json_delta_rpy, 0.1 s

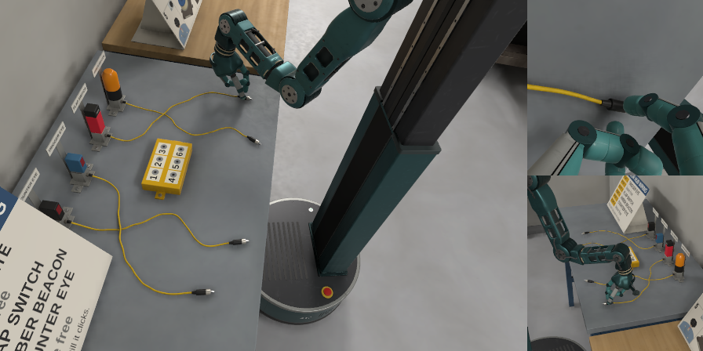R 290 -275 26, -42 12 -90, -86 25 44, 28, tips 0 29 107, 16 9 153, -16 9 153. Base. Camera 409 663 856, -16 -58 -80, -99 10 12

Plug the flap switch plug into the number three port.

{"arm": {"position": {"x": 0.1, "y": 0.0, "z": -4.5}, "grip": 0.18}}
